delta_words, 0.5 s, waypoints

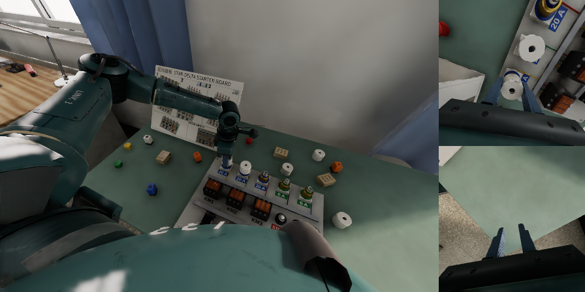R 521 378 -23, -1 100 0, 71 0 71, 29. L 29 488 386, 1 100 0, -24 0 -97, 39. Base. Head 25 47. Camera 549, 0 73 68, 100 0 0

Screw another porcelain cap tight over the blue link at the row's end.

R right 0 L left 1 down 3 tipaway 1 cw 36 close 10 B500500500
